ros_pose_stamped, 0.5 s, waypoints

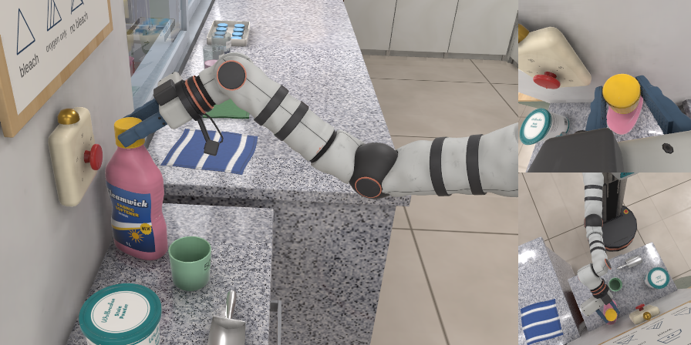R 690 -349 255, 85 19 -50, 22 -98 0, 48. Camera 447 463 684, 2 -86 -51, -100 -4 3
pose: {position: {x: 0.6904, y: -0.3488, z: 0.2546}, orientation: {x: -0.861, y: -0.096, z: -0.497, w: 0.054}}
gripper: {position: 0.0485}

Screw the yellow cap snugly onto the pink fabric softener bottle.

pose: {position: {x: 0.7094, y: -0.3510, z: 0.2481}, orientation: {x: -0.831, y: 0.257, z: -0.473, w: -0.140}}
gripper: {position: 0.0389}
